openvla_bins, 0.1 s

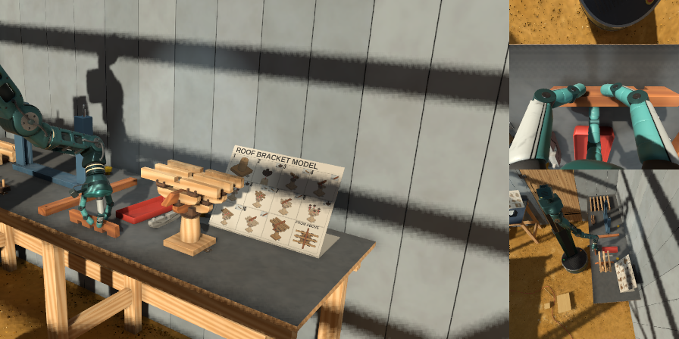R -514 167 1601, -7 95 29, -48 -29 83, 30, tips 0 -24 152, 18 10 153, -22 12 153. Base. Camera 696, 7 -96 -29

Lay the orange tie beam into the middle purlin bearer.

128 128 128 128 128 128 39 128 129 128 127 127 127 126 129 128 128 128 128
